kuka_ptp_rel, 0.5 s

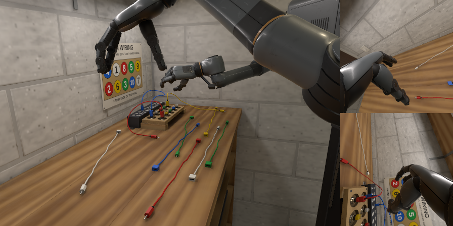R joints -29 61 -4 131 -25 -37 37, 497 -381 1056, 58 -52 -63, 81 45 38, 37, tips 17 9 118, 27 81 115, 6 44 75, -13 40 67. L joints 48 46 -28 119 43 -102 53, 586 152 1190, 0 0 -100, -100 0 0, 96, tips 17 13 122, 29 -106 123, 6 -107 125, -18 -107 121. Torso joints 742. Base. Camera 531 669 1226, -4 -96 -27, -100 4 -2

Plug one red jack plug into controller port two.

R: PTP_REL {A1 36.79, A2 -2.93, A3 -14.70, A4 -4.01, A5 36.95, A6 -39.95, A7 -6.36}
R: GRIP(10.9)
R: SET_thumb({thumb_x 0.2, thumb_y 16.4, thumb_z -3.4})
R: SET_index({index_x -0.3, index_y -12.6, index_z -1.3})
L: PTP_REL {A1 -0.06, A2 0.05, A3 0.09, A4 0.38, A5 0.00, A6 -0.21, A7 0.16}
